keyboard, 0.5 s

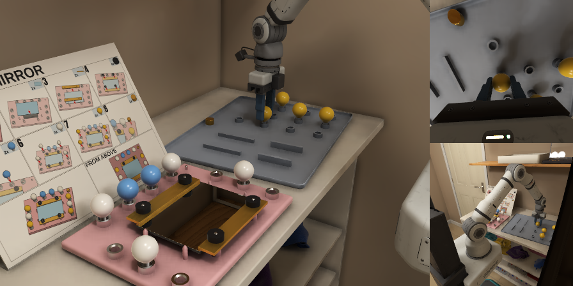R 135 432 1148, 0 100 0, 60 0 80, 37. Base. Camera 475, 0 41 91, 100 0 0

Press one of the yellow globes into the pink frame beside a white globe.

> a1 r44 s3 x10
